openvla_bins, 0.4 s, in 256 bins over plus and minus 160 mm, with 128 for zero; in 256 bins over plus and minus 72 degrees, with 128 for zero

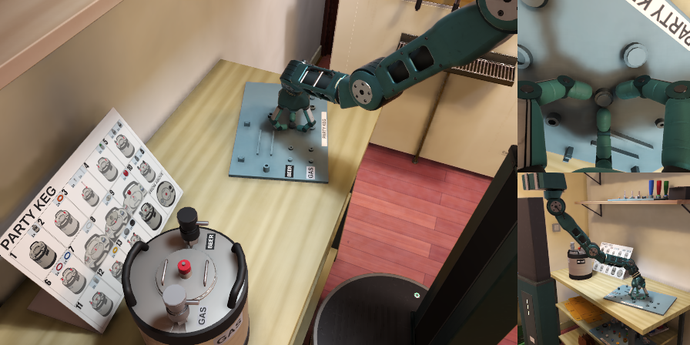R 100 -137 1347, 0 68 73, -9 73 -68, 32, tips 0 -24 136, 21 12 137, -21 12 137. Base. Camera 1705, 0 -68 -73

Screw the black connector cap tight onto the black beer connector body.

128 116 115 128 128 128 56 128 128 128 128 128 128 128 128 128 128 128 128
